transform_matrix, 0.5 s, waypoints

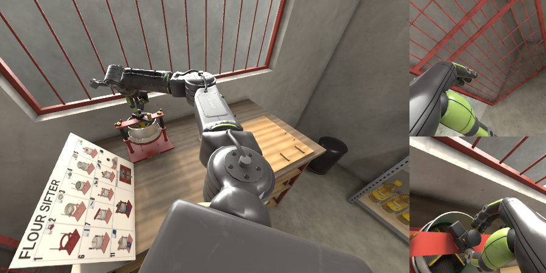R 539 -570 251, 0 0 -100, 34 -94 0, 36, tips 15 21 124, 24 72 126, 6 72 125, -10 40 65, -22 40 58. L 373 343 417, 1 0 -100, -98 -17 -1, 96, tips 15 12 123, 21 -106 124, 4 -106 125, -13 -107 122, -28 -104 102. Base. Head -72 42. Camera 48 -80 641, 23 -71 -67, -95 -31 0
right matrix: 0.940 0.341 0.000 0.539 0.341 -0.940 0.001 -0.570 0.000 -0.001 -1.000 0.251; gripper: 0.036; thumb: 0.015 0.021 0.124; index: 0.024 0.072 0.126; middle: 0.006 0.072 0.125; ring: -0.010 0.040 0.065; little: -0.022 0.040 0.058
left matrix: 0.174 -0.985 0.013 0.373 -0.985 -0.174 -0.002 0.343 0.004 -0.012 -1.000 0.417; gripper: 0.096; thumb: 0.015 0.012 0.123; index: 0.021 -0.106 0.124; middle: 0.004 -0.106 0.125; ring: -0.013 -0.107 0.122; little: -0.028 -0.104 0.102
base: 0.000 0.000 0.000
head: -1.257 0.732

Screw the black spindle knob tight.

right matrix: 0.239 0.971 -0.003 0.542 0.971 -0.239 0.009 -0.569 0.007 -0.005 -1.000 0.250; gripper: 0.035; middle: 0.006 0.073 0.125; ring: -0.010 0.040 0.066; little: -0.021 0.040 0.059
left matrix: 0.175 -0.985 0.012 0.374 -0.985 -0.175 -0.001 0.343 0.003 -0.011 -1.000 0.416
head: -1.254 0.732
